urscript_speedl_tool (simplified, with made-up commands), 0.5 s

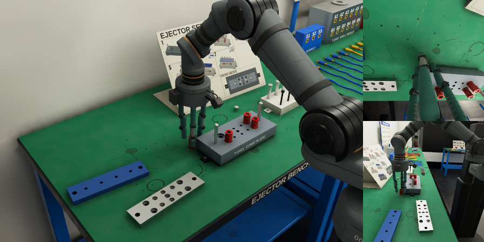R 36 684 923, 1 100 0, -2 0 100, 40. Base. Camera 722, 0 56 83, 100 0 0

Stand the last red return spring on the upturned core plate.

speedl(in_tool([0.000, 0.000, 0.005, 0.01, 0.00, -0.02]), a=5)
rq_move(231)
set_base([0.000, 0.000, 0.000])
